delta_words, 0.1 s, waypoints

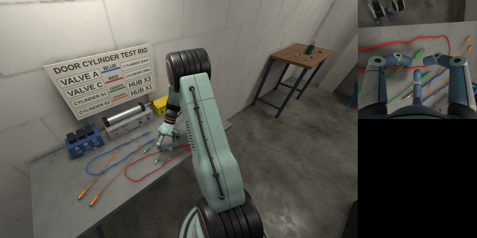R -88 640 456, -26 82 -51, -96 -29 3, 26, tips 0 -21 132, 18 11 133, -19 11 133. Base. Camera 704, 0 68 73, 100 0 0

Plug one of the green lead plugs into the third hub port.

R left 28 down 31 near 34 tipaway 0 close 1t500500500i500500500m500500500 B500500500
